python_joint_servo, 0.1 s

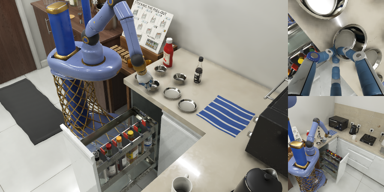R joints 0 34 -21 117 52 43 -70, 479 -37 514, 12 34 -93, 97 14 18, 2, tips 0 -8 147, 9 6 148, -7 4 147. Torso joints 579. Base. Camera 980 -1163 1480, -33 69 -65, 90 43 1
arm.servo_j([0.000, 0.595, -0.364, 2.041, 0.907, 0.751, -1.229])
arm.gripper.move(0.002)
arm.move_thumb(0.000, -0.008, 0.147)
arm.move_index(0.009, 0.006, 0.148)
arm.move_middle(-0.007, 0.004, 0.147)
torso.move(0.579)
base.move(0.000, 0.000, 0.000)

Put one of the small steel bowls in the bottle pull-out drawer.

arm.servo_j([0.009, 0.571, -0.381, 2.044, 0.881, 0.774, -1.223])
arm.gripper.move(0.000)
arm.move_thumb(0.000, 0.001, 0.141)
arm.move_index(-0.004, -0.002, 0.139)
arm.move_middle(0.005, -0.003, 0.139)
